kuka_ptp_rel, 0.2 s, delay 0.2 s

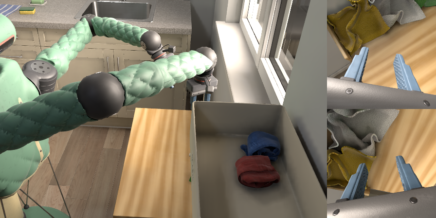R joints 118 -9 -109 72 -55 75 120, 725 355 200, -1 5 -100, -74 -67 -3, 48. L joints 70 99 -56 132 88 -60 4, 586 495 203, 62 -19 -76, -49 -85 -18, 43. Torso joints 463. Camera 897 -751 933, -23 79 -56, 96 29 3

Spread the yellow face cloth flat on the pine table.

R: PTP_REL {A1 -0.81, A2 -1.55, A3 -1.23, A4 -0.90, A5 0.68, A6 -1.78, A7 6.23}
R: GRIP(45.1)
L: PTP_REL {A1 -0.67, A2 -1.44, A3 1.10, A4 -1.63, A5 1.32, A6 -7.14, A7 3.12}
